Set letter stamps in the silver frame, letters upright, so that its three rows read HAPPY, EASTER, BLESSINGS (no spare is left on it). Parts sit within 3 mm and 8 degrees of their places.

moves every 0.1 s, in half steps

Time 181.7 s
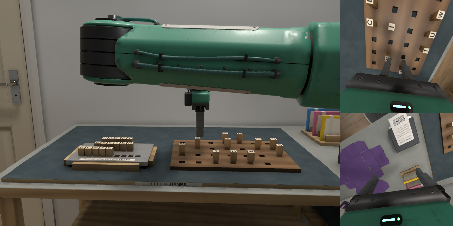C513 R656522444500600499405500531110e730479388 L524561449500600500494500400029e478502369

L605500523
L587506519
L560510512
L533508503
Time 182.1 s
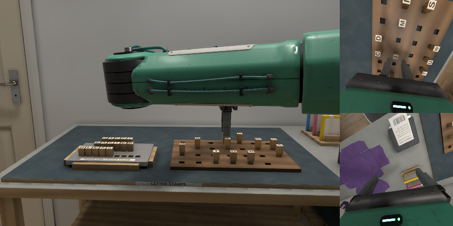C513 R657522444500600499405500531110e730479388 L543563454500600500494500400029e484514382

L513504500
L504500498
hold
hold
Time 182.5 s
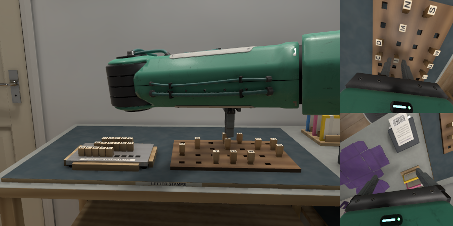C513 R656522444500600499405500531110e730479388 L545564454500600500494500400029e484515384

L500512497
L500528497
L500532497
L501526498
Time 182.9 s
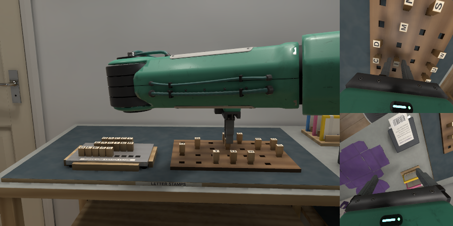C513 R656522444500600499405500531110e730479388 L544570454500600500494500400029e484515383

L501516498
hold
L501500496
L501498496500500500471
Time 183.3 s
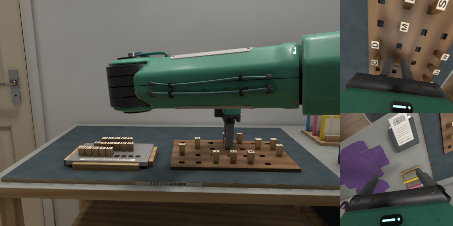C513 R656522444500600499405500531110e730479388 L544571454500600500494500400028e484516383

hold
hold
hold
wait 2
L501478498
